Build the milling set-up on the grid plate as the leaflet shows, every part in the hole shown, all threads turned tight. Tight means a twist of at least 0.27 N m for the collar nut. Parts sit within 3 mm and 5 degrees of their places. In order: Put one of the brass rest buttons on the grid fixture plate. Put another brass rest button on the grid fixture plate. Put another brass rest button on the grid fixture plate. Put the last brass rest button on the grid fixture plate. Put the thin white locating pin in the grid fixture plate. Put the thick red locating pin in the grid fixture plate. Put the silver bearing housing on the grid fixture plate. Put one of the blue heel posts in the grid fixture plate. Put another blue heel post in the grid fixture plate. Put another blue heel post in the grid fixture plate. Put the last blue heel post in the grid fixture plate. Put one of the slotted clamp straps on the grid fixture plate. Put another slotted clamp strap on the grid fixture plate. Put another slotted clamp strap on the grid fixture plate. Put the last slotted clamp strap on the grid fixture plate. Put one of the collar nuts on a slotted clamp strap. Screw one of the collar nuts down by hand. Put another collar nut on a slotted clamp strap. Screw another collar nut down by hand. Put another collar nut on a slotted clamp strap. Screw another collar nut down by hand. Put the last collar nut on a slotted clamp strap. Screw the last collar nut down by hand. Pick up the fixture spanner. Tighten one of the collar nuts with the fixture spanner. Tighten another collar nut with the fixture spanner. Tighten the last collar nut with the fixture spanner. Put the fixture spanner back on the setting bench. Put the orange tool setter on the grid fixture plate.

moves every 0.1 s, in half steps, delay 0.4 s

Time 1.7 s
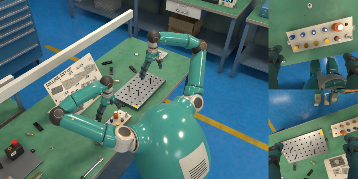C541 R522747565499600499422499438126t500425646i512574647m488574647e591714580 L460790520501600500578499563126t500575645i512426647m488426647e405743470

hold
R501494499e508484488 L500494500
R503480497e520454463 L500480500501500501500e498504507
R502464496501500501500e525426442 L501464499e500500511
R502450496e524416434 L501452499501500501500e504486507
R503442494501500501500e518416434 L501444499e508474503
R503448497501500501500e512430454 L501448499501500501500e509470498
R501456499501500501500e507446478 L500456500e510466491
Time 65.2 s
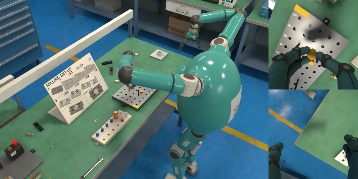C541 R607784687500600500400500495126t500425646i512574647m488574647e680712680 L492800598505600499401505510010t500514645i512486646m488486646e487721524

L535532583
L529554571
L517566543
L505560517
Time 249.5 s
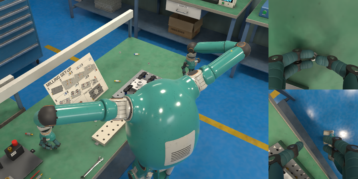C541 R589792608500600500544500410042t500470646i512528646m488529647e649712569 L375831489499600500598501481002t500513629i512493630m488493631e404717447

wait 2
L500494500
L501482499
L501466499t500499500
L500450500i500502499
L501426501
L510408504499496499500t500498499m500502499
L532412522499478499500
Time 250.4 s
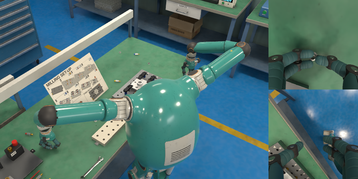C541 R589792608500600500544500410042t500470646i512528646m488529647e649712569 L375829489499600500598501481002t500512629i512493630m488493631e405716446

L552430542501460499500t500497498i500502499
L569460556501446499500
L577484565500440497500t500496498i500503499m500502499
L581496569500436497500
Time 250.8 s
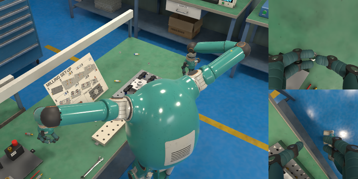C541 R589792608500600500544500410042t500470646i512528646m488529647e649712569 L376814489499600500598501482002t500513629i512493630m488494630e410710439

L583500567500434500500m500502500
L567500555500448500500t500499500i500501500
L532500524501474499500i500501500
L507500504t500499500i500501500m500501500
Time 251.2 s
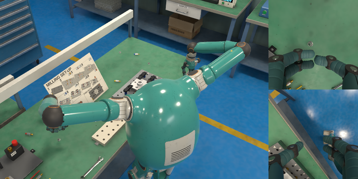C541 R589792608500600500544500410042t500470646i512528646m488529647e649712569 L390803501500600501598500520000t500510628i512495630m488495629e412708438

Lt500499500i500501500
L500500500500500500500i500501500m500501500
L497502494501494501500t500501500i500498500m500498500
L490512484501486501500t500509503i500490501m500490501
